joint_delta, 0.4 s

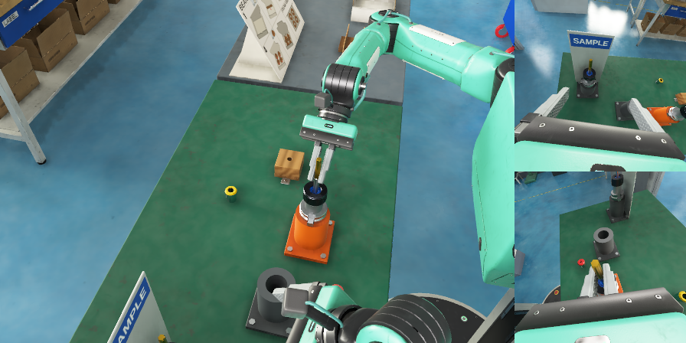R joints 78 47 -73 128 -89 51 -3, 466 -19 235, 11 76 -64, 99 -15 -1, 11. L joints 29 75 9 131 -98 88 30, 486 391 361, 71 -18 -68, -21 -98 3, 110. Torso joints 642. Base. Camera 429 635 943, 17 -66 -73, -97 -23 -2

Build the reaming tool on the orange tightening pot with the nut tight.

R487501494500489493495535 B500500500
